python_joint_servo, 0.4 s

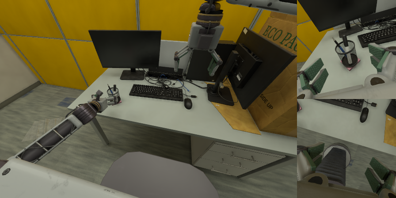R joints 124 30 -97 95 -60 97 -115, 504 -58 1141, 0 0 -100, 0 -100 0, 112. L joints -27 50 10 134 3 -47 52, 545 398 870, 91 12 -39, 14 -99 1, 111. Torso joints 258. Camera 104 20 1348, 70 17 -69, 23 -97 0
right.servo_j([2.159, 0.524, -1.699, 1.658, -1.050, 1.698, -2.006])
right.gripper.move(0.112)
left.servo_j([-0.473, 0.876, 0.169, 2.339, 0.050, -0.822, 0.899])
left.gripper.move(0.111)
torso.move(0.258)

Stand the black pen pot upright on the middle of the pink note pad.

left.servo_j([-0.481, 0.872, 0.176, 2.346, 0.048, -0.824, 0.898])
